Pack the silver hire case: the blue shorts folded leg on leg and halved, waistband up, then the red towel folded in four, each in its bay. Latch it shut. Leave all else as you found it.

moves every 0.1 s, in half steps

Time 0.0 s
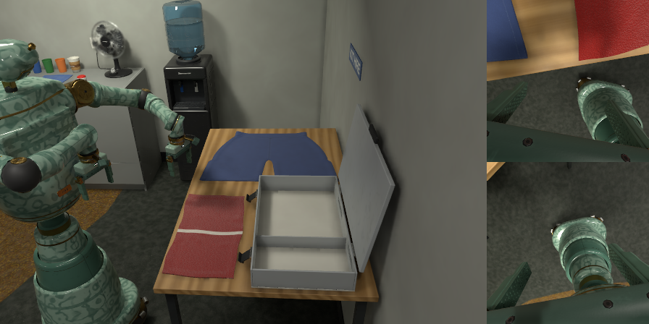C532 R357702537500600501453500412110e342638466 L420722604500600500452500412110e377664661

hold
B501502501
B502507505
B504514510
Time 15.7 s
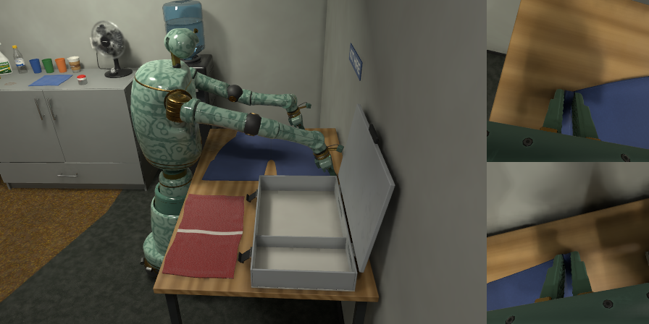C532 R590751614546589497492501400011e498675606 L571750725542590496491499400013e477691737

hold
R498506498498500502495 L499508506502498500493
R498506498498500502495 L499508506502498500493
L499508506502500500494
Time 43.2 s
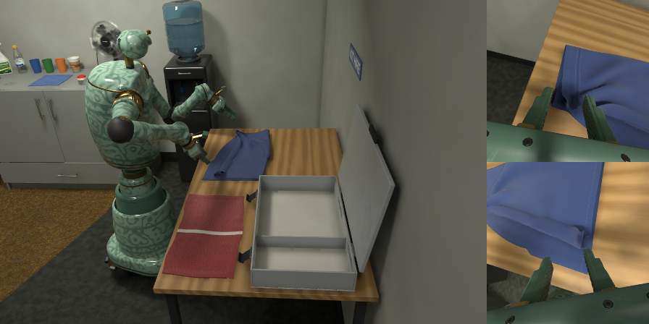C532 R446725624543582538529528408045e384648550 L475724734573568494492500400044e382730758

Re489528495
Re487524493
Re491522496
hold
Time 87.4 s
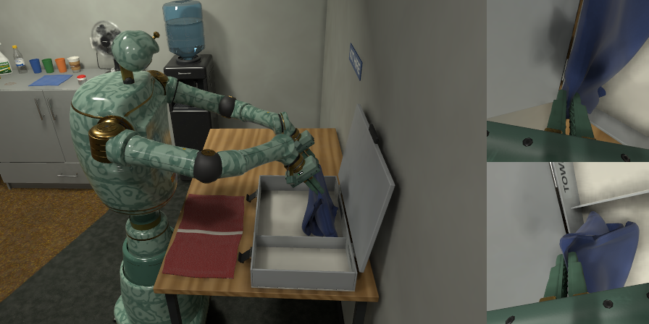C532 R555701518562578492422562506004e465645478 L559701569562578492422562506007e474663624

R525472498499500494500 L525472498500500492500
R527474498500500492500 L528476496500500492500
R530478496500500492500 L529478498500500492500
R530480496500500492500 L529480498498500491500
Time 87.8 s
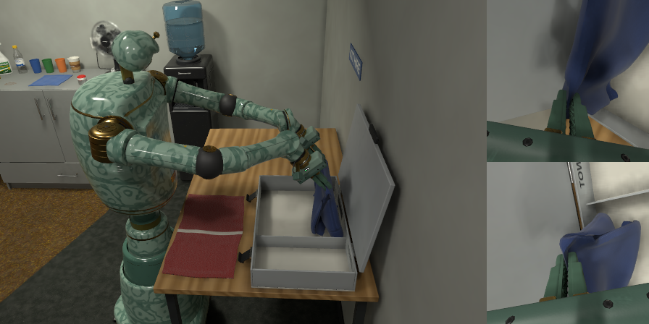C532 R562696518566575492425566506004e466644481 L566696568566575492425566506007e476659621

R530484496498500491500 L530484496498500491500
R529486498498500491500 L530486496500500492500
R527490498499500494500 L525488498
R523492499499500494500 L521490499499500494500
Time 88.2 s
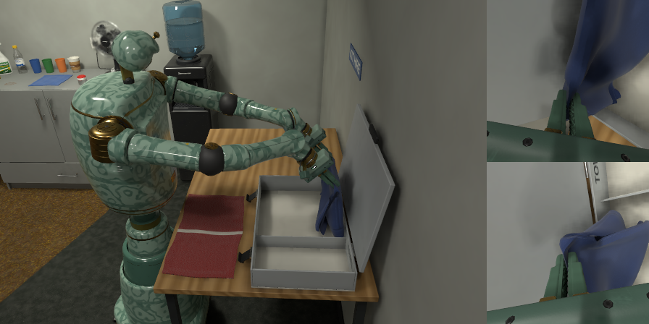C532 R568694517569572491428570505004e467644486 L572694568569572492428569505007e476656616

R513494499 L513494499
hold
hold
hold
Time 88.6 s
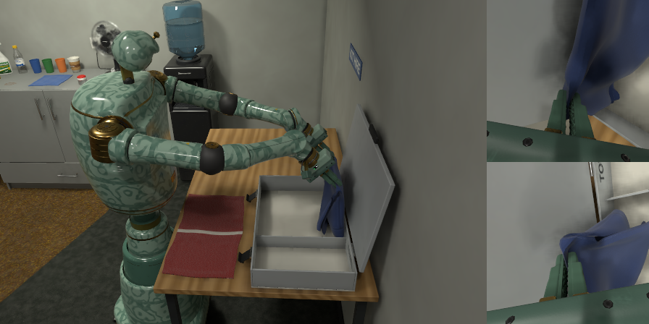C532 R569694517570571491429571505004e467644488 L573694568570571491429571505007e476656615

hold
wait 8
R500506500 L500506500
R500516500 L500514500
R500520500 L500520500
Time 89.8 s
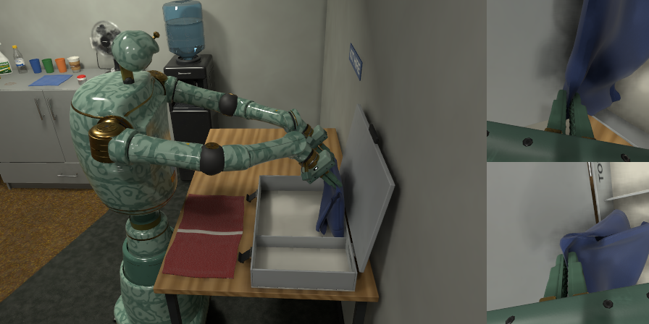C532 R569695517570571491429571505004e467645489 L573695568570571491429571505007e476656614

R500520500 L498520500
R498520502500496500500 L492520500500498500500
R494518501502494502500 L484518500500494502500
R489514502501488504500 L467516501501488506500
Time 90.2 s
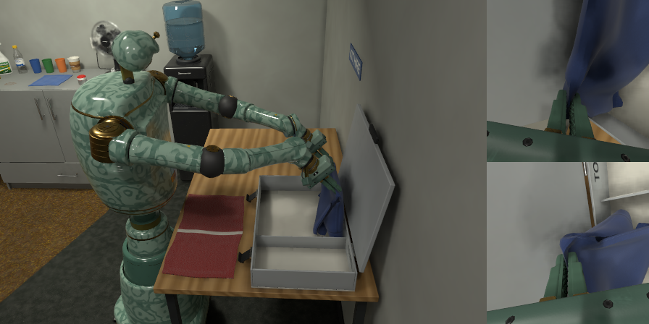C532 R569700517570571492429570504004e467648489 L572700568570571492429570504007e476659614

R481514502500482508500 L452514503500482508500
R473518502500484510500 L448518504500484508500e496518519
R469524503500490510500 L452522505500490510500
R464530504499494512500 L454530504499494512500
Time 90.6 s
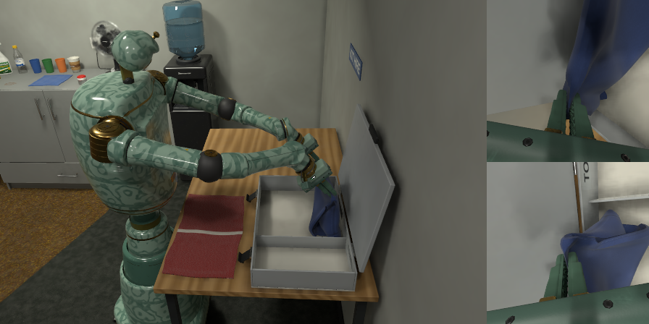C532 R564704518565576500424565496004e466649484 L562704568565576500424565497007e474663618

R462534504499498512500 L458534505500496510500
R460534503500498510500 L458536503500498510500
R460536503500498508500 L458536505500500510500
R461536501500500508500 L460536505498500510500
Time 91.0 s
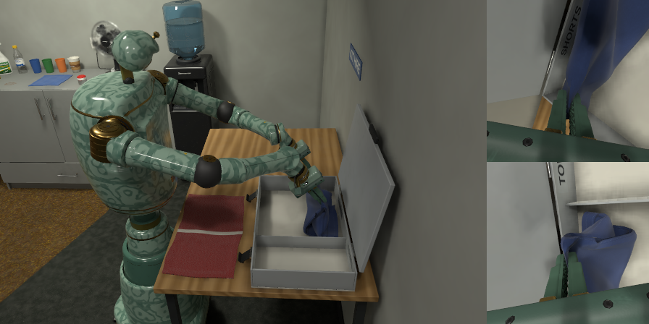C532 R556712518559581501420559494004e464651480 L553712569559581500420559495007e472668622

R462534504500500510500 L462534504498500510500
R465532502498500508500 L465534502500498508500
R467530503498500508500 L467532503500498508500
R469530503500500508500 L469528501501500506500
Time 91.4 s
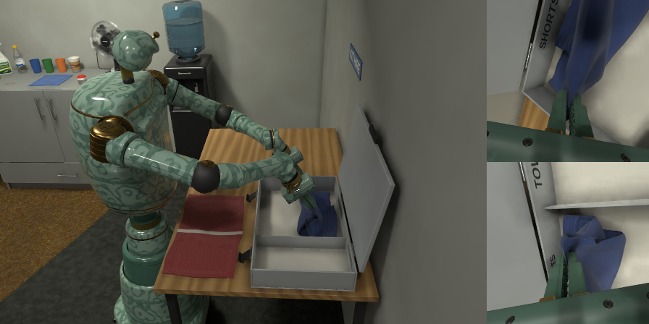C532 R550718519555584500417555494004e463653477 L546719569555584500417555494007e470672624

R471528502501500506500 L472526504499500506500
R473526502499500506500 L475526502499500506500
R479520501 L477520501499500506500
R487510501500500502500 L485512501
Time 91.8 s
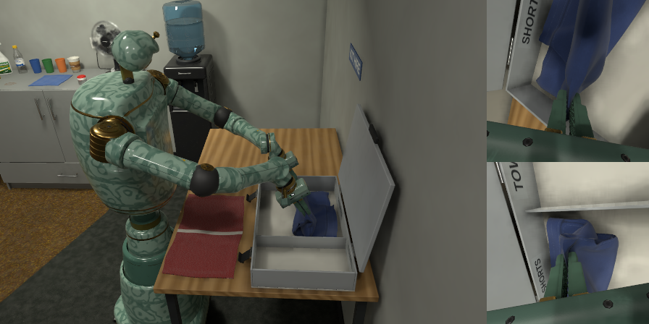C532 R543725519551586500414551494004e462655476 L540725570551586500414551494007e468675626

R494504501
R498500500
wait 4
L498498500
hold
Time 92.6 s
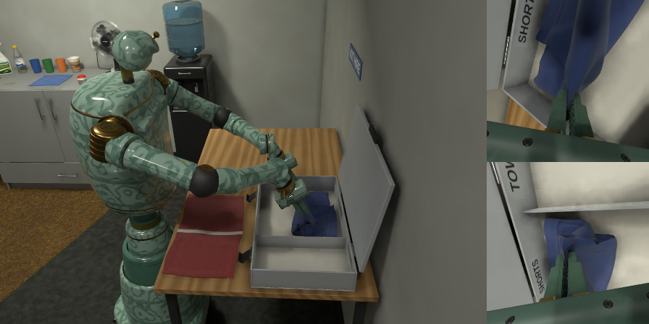C532 R543725519551586500414550494004e462655475 L540725570550586500414550494007e468676626

hold
hold
R491504502500500502500 L492504500500500502500
R483512502501502504500 L485510501499502504500
R477516501501502504500 L481516502501502504500
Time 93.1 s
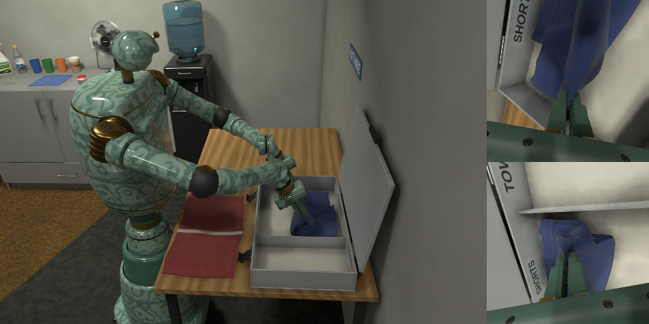C532 R541727520549587500413549495004e462656475 L538726570549587499413549495007e467676627

R473518500499502504500 L479518503501502504500
R471520500499502506500 L477520503499502504500
R471520502499504506500 L475522502499504506500
R469522503501504506500 L475524502501504506500
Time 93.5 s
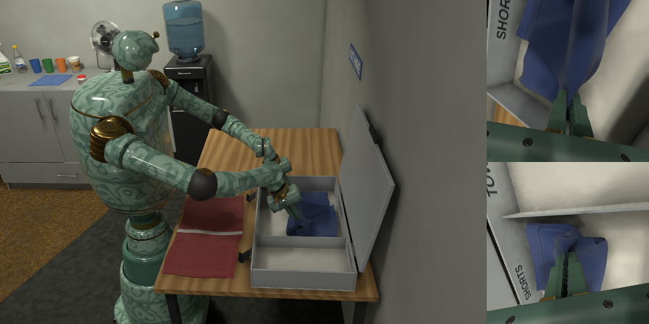C532 R536731520546589498411546496004e461657474 L534731570546589498411546496007e466679629

R467524503501504506500 L473524502501504506500
R465526502499504506500 L473524502501504506500
R464526504499504506500 L473524502500504508500
R465526502500504508500 L473526502500504508500e495506511
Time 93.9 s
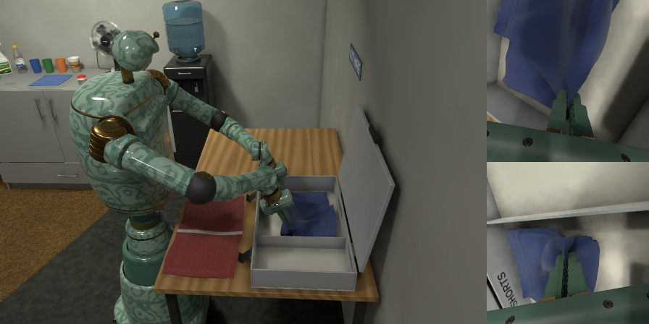C532 R527737521542591497409542499004e459659473 L527737571541591497409541500007e464681630

R467524503500504508500 L475526502499504506500
R467524501501506506500 L475524502499504506500
R467522503501506506500 L475522502500506508500
R469520501500506508500 L477520503500506508500
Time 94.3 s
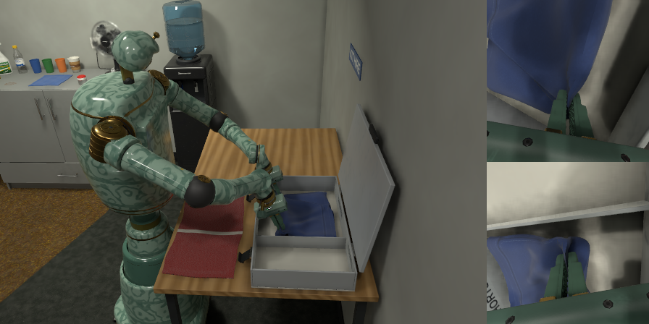C532 R520742521537593495407537503004e458662472 L522742571537593495407537503006e462683632

R471518502500506508500 L481518502500506508500
R470516504501506506500 L483514502501506506500
R475512502499506506500 L485510503501506506500
R484506500 L489506502
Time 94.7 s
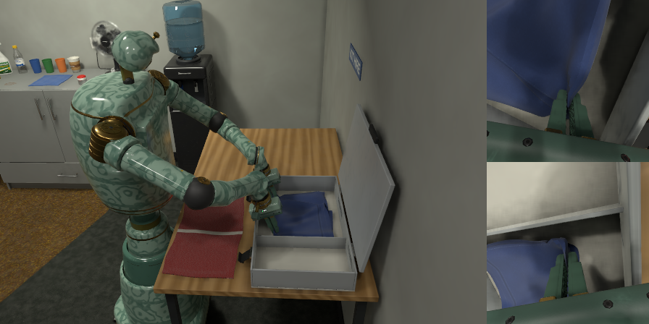C532 R515745521532594494406533507004e458663472 L519745571532594494406533507006e461684633

R494502501
hold
hold
R498500500502500500518 L500500500500500500516
hold
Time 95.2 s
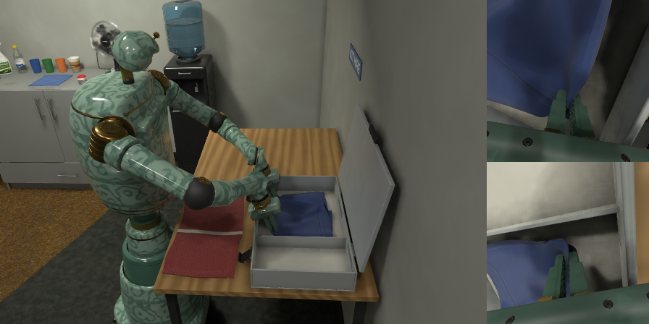C532 R515745521532595494406533507021e458663471 L519745571532594494406533507021e461684633

R500500500500500500500
L498498500
hold
hold
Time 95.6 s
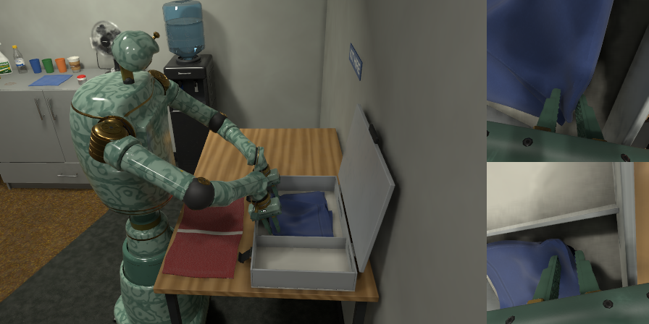C532 R515745521532595494406532507022e458663471 L519745571532594494406533507022e461684633

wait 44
L500498500
R496494501 L498494502
R494490501 L494490501
R490484500 L487484501
R484478500 L483478502
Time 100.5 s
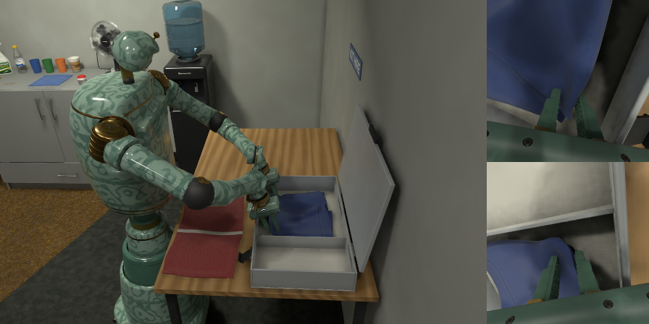C532 R514744521532595494406533507022e458662470 L518744571532594494406533507022e461684635

R481468502 L481468502
R481460502500500500504 L483460502500500500504
R481448502 L483448502
R479438501500500500506 L481438502500500500508
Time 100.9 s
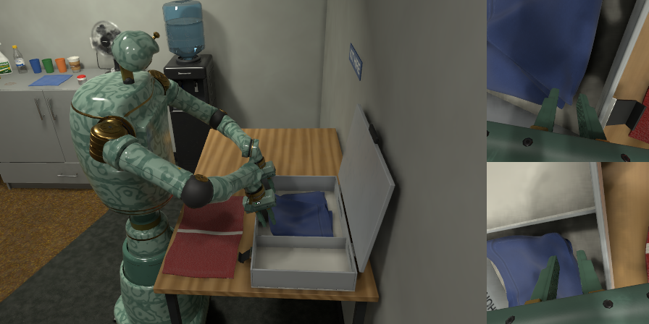C532 R510737522532594494406533507026e457657466 L514737572532594494406533507026e462682638

R477432503 L479430501
R475428502500500502506 L477428503502500500506
R473430502e496466481 L473432502
R469438503 L469438503
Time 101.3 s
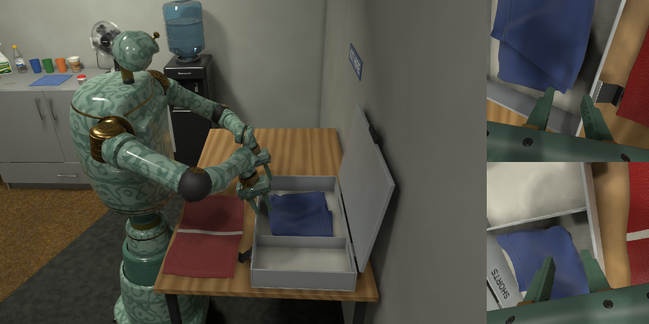C532 R506722522532594494406533507038e457649462 L509722572533594494406533507038e464677641

R464452504 L465452502500500500500
R465466502 L467466503
R477484501 L479484503
R492494500500500500503 L491496502500500502503
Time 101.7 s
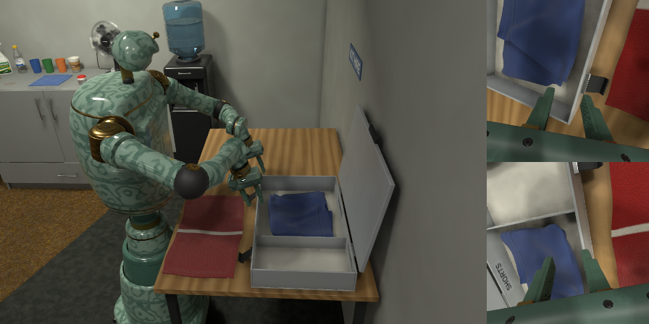C532 R498713522532594494406533507038e456645459 L502713573533594494406533507038e465675643

L498500500
hold
hold
hold
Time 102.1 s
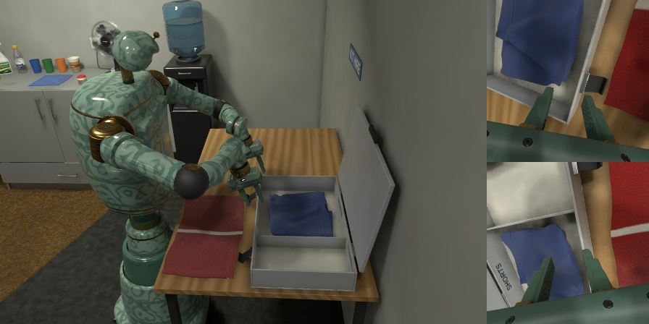C532 R498713522532594494406533507041e456645459 L502713573532594494406533507041e465674643

R478500489501500504500 L477500503502498502500
R454502475501500506500 L456502504503498507503
R441504464502500509503 L441504505502500509500
R435508461504500511504 L435508506504500511504
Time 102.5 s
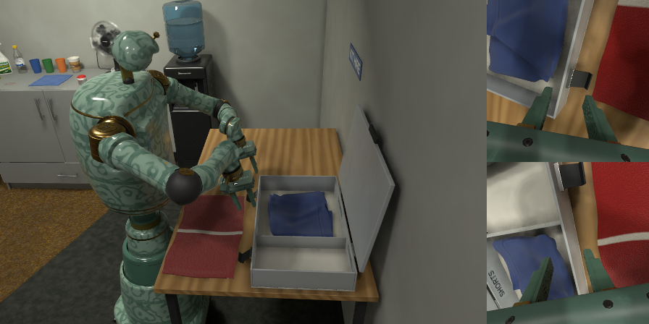C532 R489713517528596496404528507045e452644453 L493714573528596495404528507045e465674645

R430514457503500513500 L431512507503500513500
R428516457503500513500 L429516506503500515500
R426520456503500513500 L428522508505500515500
R426524456503498515504 L429526506505500515504
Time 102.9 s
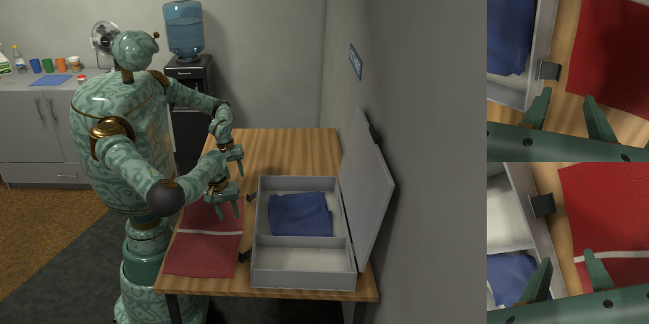C532 R474717507519598498402519507049e442645443 L478718575518598498402518508049e464674646

R430528455503498515500 L433530505503500515500
R434534456501500515500 L439534507503498515500
R438542459501502513500 L443542506501500513500
R443550464501500513500 L448550504502500511500e470538504
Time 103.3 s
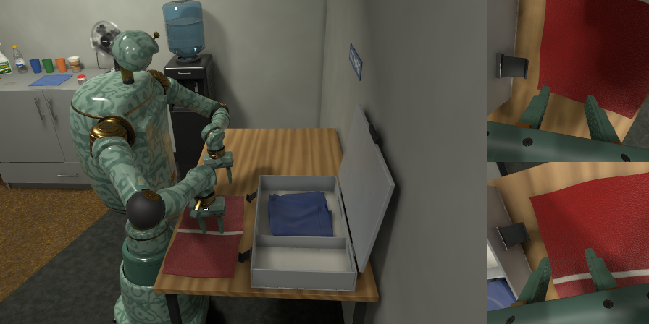C532 R460725498509600500401509508049e431647435 L465726576508600499401508507049e461678647

R450554468501500513500 L452554503502500511500
R456556469500500510503 L460554503500500510503
R461554473500500508500 L467550503500500508500
R468546478500500508500 L473544502501500506500
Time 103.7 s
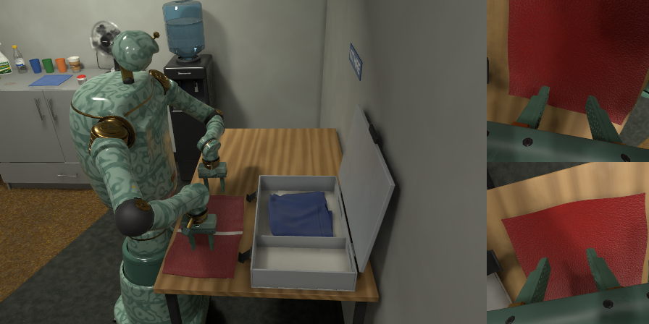C532 R451737492501600500400501507052e424651432 L457737576502600500400502507052e455686647

R482528488 L484526500
L496510501500500502500
hold
hold
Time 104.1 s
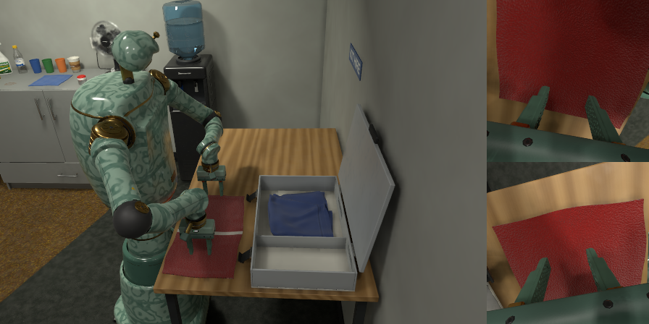C532 R450739491500600500400500507052e422652432 L456740576500600500400500507052e453688648

L498498500
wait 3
R498508500 L500506502
R496516501 L498516502
R496522501 L498522502
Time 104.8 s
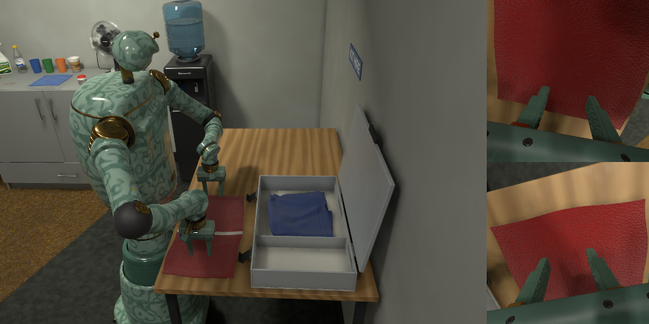C532 R449741491500600500400500507052e423653432 L456741576500600500400500507052e452688648

R496526501 L498524500
R496528501 L496526501
R496528501 L496526501
R496528501 L498526502
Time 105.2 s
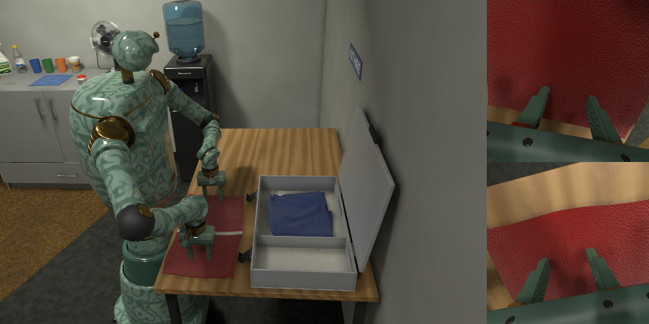C532 R448747491500600500400500507052e423656433 L455747577500600500400500507052e450691648

R496526501 L498526502
R498522500 L498522500
R498518500 L498518500
R498512500 Le490510500
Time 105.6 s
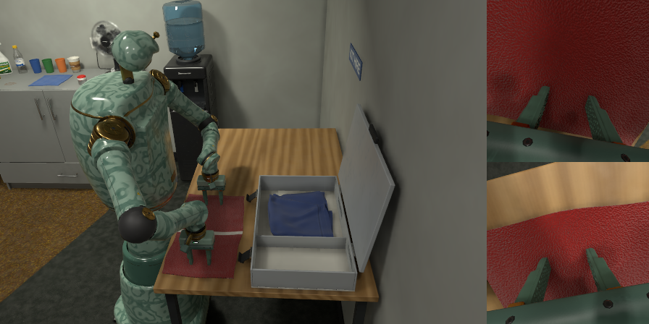C532 R448752491500600500400500507052e424659434 L455752577500600500400500507052e448692648

L498504502
hold
hold
R498506500500500500492 L498504500500500500492
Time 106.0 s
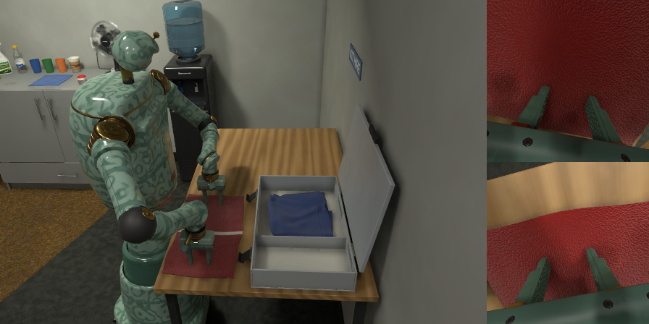C532 R448752491500600500400500507052e424659434 L455751577500600500400500507052e447693648

R498504500500500500490 L498504500500500500490
R498504500500500500490 L498504500500500500490
R500504500 L500504500500500500494
R500504500500500500497
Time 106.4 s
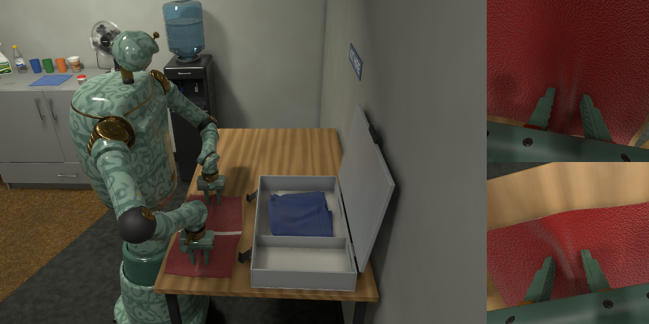C532 R448752491500600500400500507037e424659434 L455751577500600499400500508036e447693648

hold
hold
hold
hold
R500504500500500500493 L502504502502500498492
